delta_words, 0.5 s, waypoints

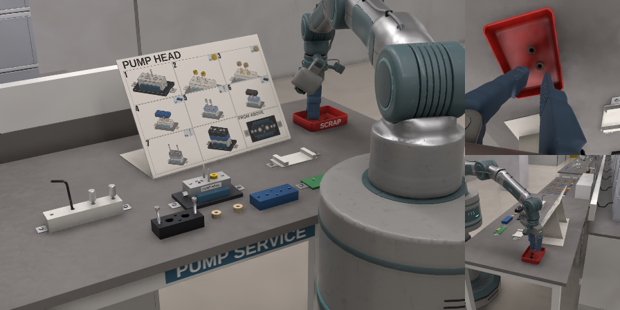R 207 637 1773, -2 100 0, -2 0 -100, 25. Base. Camera 675, -1 39 92, 100 3 0

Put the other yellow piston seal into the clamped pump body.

R right 1 up 36 near 72 tipnear 3 cw 13 tipleft 2 open 14 B500500500
